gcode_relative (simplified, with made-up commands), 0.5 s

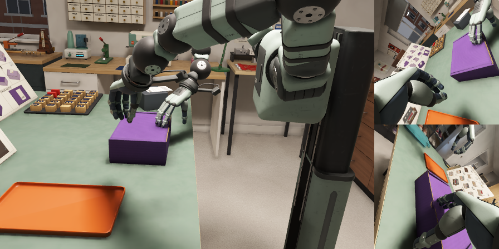R 373 -34 76, 12 9 -99, 60 78 14, 81, tips 13 -11 103, 17 89 104, 3 90 106, -10 90 102. L 450 230 185, 9 -11 -99, -70 70 -14, 7, tips 13 -29 105, 17 -49 106, 3 -48 105, -11 -50 102. Base. Camera 251 923 442, 8 -93 -36, -99 -10 5

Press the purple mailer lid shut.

T1 G91 G1 X25.1 Y-14.8 Z51.1 A4.0 B-2.5 C-0.8 S62.0
T1 M100 (thumb) 0.1 16.4 1.8
T1 M100 (index) 0.0 -13.7 0.9
T1 M100 (middle) -1.1 -11.1 -1.4
T1 M100 (ring) 0.3 -11.4 0.0
T2 G91 G1 X0.2 Y1.4 Z-0.6 A0.0 B0.0 C0.0 S6.8
